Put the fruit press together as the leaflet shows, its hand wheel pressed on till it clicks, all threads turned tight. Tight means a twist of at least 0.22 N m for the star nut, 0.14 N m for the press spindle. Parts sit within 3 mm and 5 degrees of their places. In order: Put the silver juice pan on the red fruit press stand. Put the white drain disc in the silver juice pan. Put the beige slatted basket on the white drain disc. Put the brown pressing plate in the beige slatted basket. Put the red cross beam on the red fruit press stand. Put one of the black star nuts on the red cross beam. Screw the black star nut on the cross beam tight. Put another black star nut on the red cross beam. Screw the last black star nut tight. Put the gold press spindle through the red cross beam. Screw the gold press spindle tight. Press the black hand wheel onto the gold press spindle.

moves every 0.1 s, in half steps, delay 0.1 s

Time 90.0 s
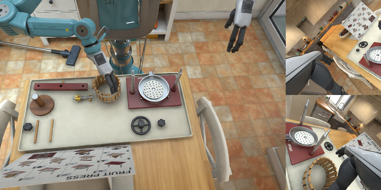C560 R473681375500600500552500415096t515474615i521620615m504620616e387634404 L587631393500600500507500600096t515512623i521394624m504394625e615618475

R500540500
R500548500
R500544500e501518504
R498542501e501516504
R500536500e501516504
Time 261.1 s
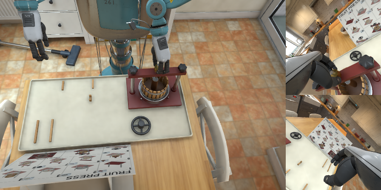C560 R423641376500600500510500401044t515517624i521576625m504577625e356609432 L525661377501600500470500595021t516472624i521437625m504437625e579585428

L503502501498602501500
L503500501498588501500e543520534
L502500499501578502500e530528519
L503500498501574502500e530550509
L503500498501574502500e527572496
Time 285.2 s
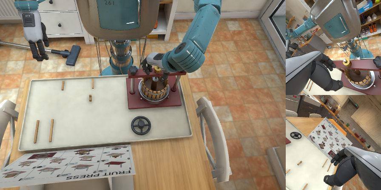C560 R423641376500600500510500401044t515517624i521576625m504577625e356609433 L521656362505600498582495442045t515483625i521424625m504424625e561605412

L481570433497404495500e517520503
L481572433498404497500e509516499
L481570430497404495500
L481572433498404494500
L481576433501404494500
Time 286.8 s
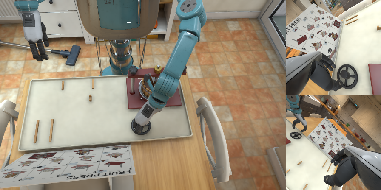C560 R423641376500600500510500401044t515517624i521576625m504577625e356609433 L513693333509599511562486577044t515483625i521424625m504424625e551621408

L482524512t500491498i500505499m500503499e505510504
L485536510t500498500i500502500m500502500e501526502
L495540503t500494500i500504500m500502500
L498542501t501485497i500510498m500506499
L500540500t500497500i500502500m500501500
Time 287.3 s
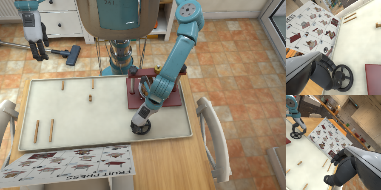C560 R423641376500600500510500401044t515517624i521576625m504577625e356609433 L511700334508599511562486577036t515477624i521427625m504426625e551625408

L500526500t500505501i500498501
Lt499510502
L500510500
Lt500502500
hold
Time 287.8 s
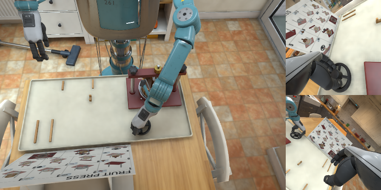C560 R423641376500600500510500401044t515517624i521576625m504577625e356609433 L511705334509599511562486577038t515480625i521428626m504427625e549629408

hold
hold
Lt500494500i500506500m500504500
hold
Lt500494500i500507500m500505500
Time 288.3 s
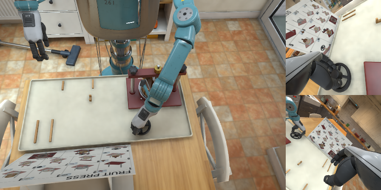C560 R423641376500600500510500401044t515517624i521576625m504577625e356609433 L511705334509599511562486577033t515477625i521430626m504429625e549629408

Lt500495500i500507500m500505501
Lt500500499i500504500
Li500501499m500505500
Lm500506499
Lm500506499
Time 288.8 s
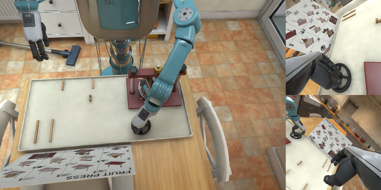C560 R423641376500600500510500401044t515517624i521576625m504577625e356609433 L511705334509599511562486577026t515476624i521435626m504436626e549629408

Lt501494499i500506499m500502499
Lt501481496i500513497m500504498
Lt502476493i499515495m500506497
hold
Li499515495m500507497
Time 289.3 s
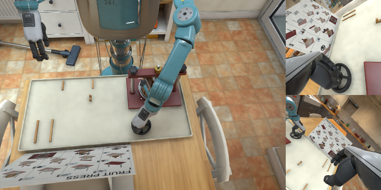C560 R423641376500600500510500401044t515517624i521576625m504577625e356609433 L511705334508599511562486577022t515474624i521437625m504437625e549629408

Lt502478494
hold
hold
hold
L500474500
L500444500
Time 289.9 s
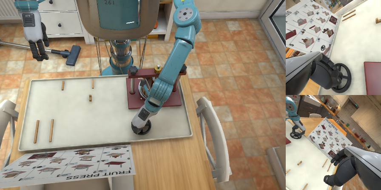C560 R423641376500600500510500401044t515517624i521576625m504577625e356609433 L511705334508599511562486578021t515474624i521437625m503438625e549629408

L502410499t502477492i499516494m501507497
L502388503e524422503
L506376515t502474491i499518493m501509497e536412510
L509378530500502500500t503472490i499520492m501510496e546406522
L516388552500504500500t503470489i499521491
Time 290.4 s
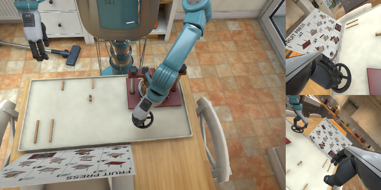C560 R423641376500600500510500401044t515517624i521576625m504577625e356609433 L511681335509599510562486578021t515473624i521437625m504437625e556612409

L523396569500504500500
L528408583503506501500
L530416591503506501500e571430561
L531422595503506501500e568436567
L530426598503506501500e566448571
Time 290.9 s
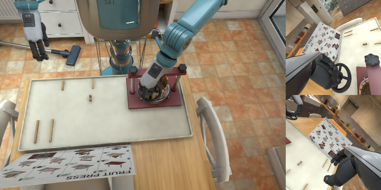C560 R423641376500600500510500401044t515517624i521576625m504577625e356609433 L517655353509599509565487575020t514473624i523438625m504437625e573591421

L532440600503506501500e564462573
L530462593503506501500t505470489i497520492
L522504565
L511536531
L504536509502502499500
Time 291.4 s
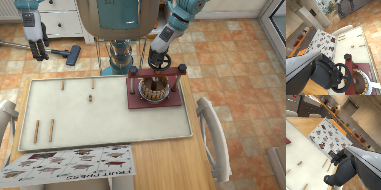C560 R423641377500600500510500401044t515517624i521576625m504577625e356609433 L524644377509599509568487572021t514473624i521438625m504437625e589582438

hold
hold
hold
hold
hold
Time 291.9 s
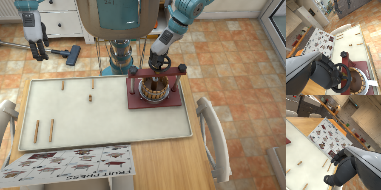C560 R423641376500600500510500401044t515517624i521576625m504577625e356609433 L525648378510599510569486571021t514473624i521438625m504437625e590584438

hold
hold
L499504498499500506500
L498510497498500511500
L499518498
L500522500
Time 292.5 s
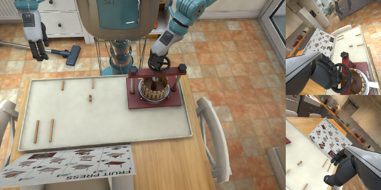C560 R423641376500600500510500401044t515517624i521576625m504577625e356609433 L524649377506599509569489571021t514473624i521438625m504437625e591586438

L500524500t506470488
L500524500e498502497
L500524500
L498522501
L498526501
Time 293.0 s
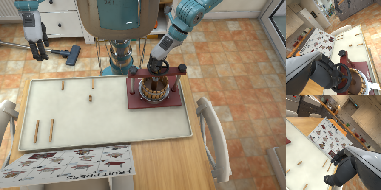C560 R423641376500600500510500401044t515517624i521576625m504577625e356609433 L524655377505600509569491571021t516473624i521437625m504438625e591587437

L500532500t503470489m500508497
L501532502t502469489m500509496
L501528502
L501518502
L501506502
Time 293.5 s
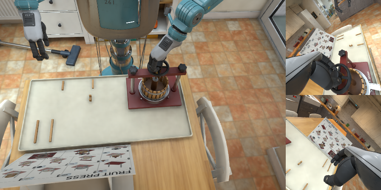C560 R423641377500600500510500401044t515517624i521576625m504577625e356609433 L524655377504600508569492572020t516475624i521439625m503440624e591588437

L501496502
L501488502
L501488502
hold
hold
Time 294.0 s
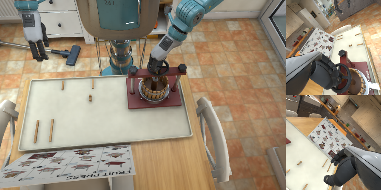C560 R423641376500600500510500401044t515517624i521576625m504577625e356609433 L524655377505599509569490571020t516474624i521438625m503439625e591588437

Lt501485496i500511496m501505498
Lt500501500i500501500m500501500
Li500499500m500499500
Lt500501500i499499500m500498500
Lt500501500i500498500m500498500
L500498500t500502500i500497500m500497500
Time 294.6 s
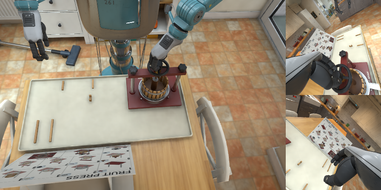C560 R423641376500600500510500401044t515517624i521576625m504577625e356609433 L524653377505600508569491571024t516476624i521436626m503437625e591587437

L500480500t500507500i500491500m500491500
L502456503i500490500m500489500e499480513
L512434511t500504500
L525424519m501496500
L544426536
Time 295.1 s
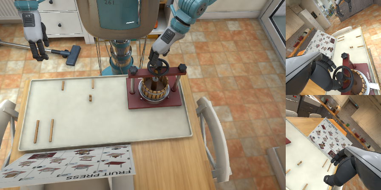C560 R423641376500600500510500401044t515517624i521576625m504577625e356609433 L525645378505600509569490571041t516482624i521426626m503426625e592584440

L559434547
L555448545t499500500
L541462535e525502544
L522480519
hold
